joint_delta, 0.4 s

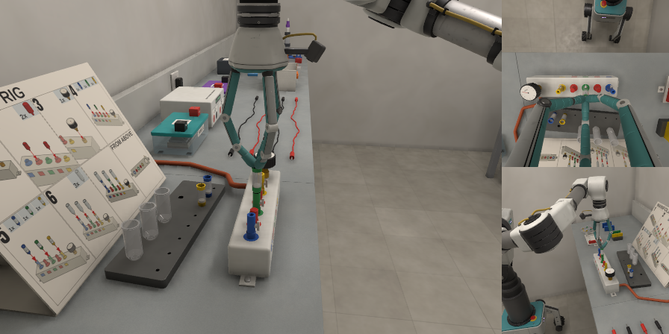R joints 125 42 -92 111 110 -96 5, 582 -147 154, -1 0 -100, 44 90 0, 0, tips 0 -5 200, 5 3 200, -4 3 200. Torso joints 196. Camera 486 400 393, 17 -89 -41, -98 -19 1

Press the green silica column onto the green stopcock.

R484502494506484512501515t500516493i481488490m520488490
